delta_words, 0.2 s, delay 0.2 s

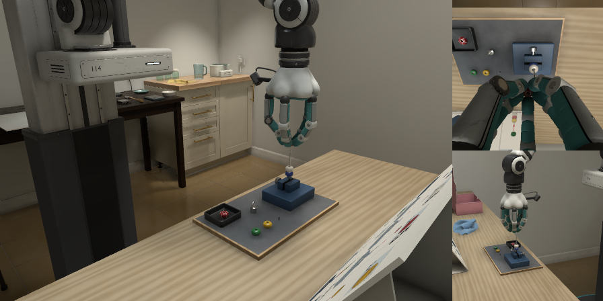R 132 209 676, 0 100 0, 99 0 -17, 13, tips 0 -13 147, 14 -4 148, 9 12 147, -8 12 146, -13 -4 147. Camera 368, -1 33 94, 100 2 0

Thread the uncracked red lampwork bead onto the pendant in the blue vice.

R right 5 down 8 away 13 tipaway 0 close 13t500504498i493502496m497494497r502496498l505501498
